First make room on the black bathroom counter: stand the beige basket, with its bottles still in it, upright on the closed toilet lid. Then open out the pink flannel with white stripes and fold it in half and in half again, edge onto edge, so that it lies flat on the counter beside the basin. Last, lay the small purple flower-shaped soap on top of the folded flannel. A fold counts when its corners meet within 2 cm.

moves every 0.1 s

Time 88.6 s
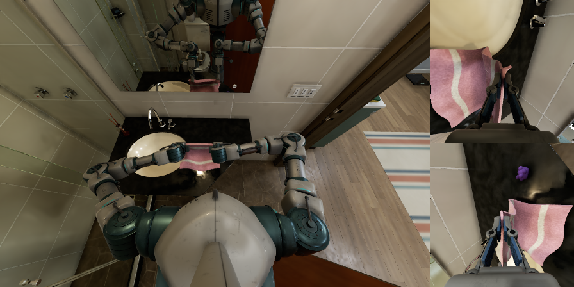C562 R503687349498581559503559419003e584638321 L455692352498580559497441580004e380649290 E500562

R504488548486500499500e502480505 L501490545486500499500
R504499549485500500500e496485505 L501498547485500499500
R504507544487500500500 L501505542487500499500
R503515516496500500500 L500509514496499500500
R502519486506500500500 L499510484505499501500
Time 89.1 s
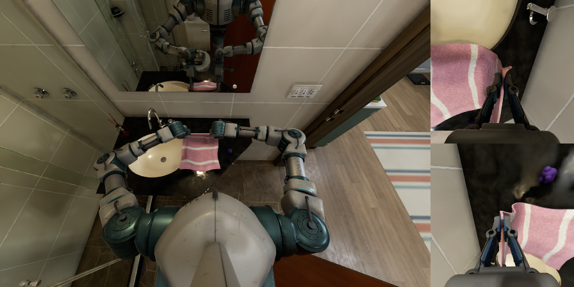C563 R503692366498590544504544410004e581633321 L455695367498590545496455589004e389646299 E500562

R502519464513500500500 L498511462512500502500
R502518455515500500500 L497512452516500502500
R502519455516500501500 L498515451517500502500
R502519458516500501500 L498518455516499502500
R502519463515500500500e493524492 L498519461514499502500
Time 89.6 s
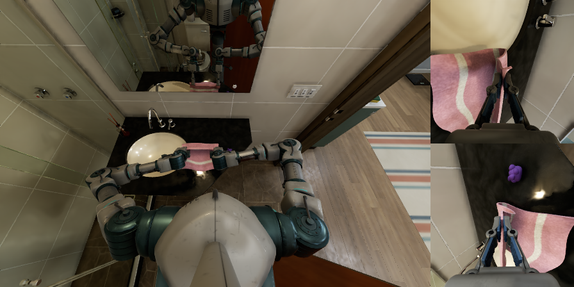C562 R503702345496574567503568426003e584646317 L454704344497574568497432573004e380654285 E500562

R502519469512501500500e491522493 L499519467512500501500
R503517475509501500500e492520492 L499517473509500501500
R503514481507500500500e494516493 L499513479507499501500
R503508489504500500500 L499507489504499501500
L500502496
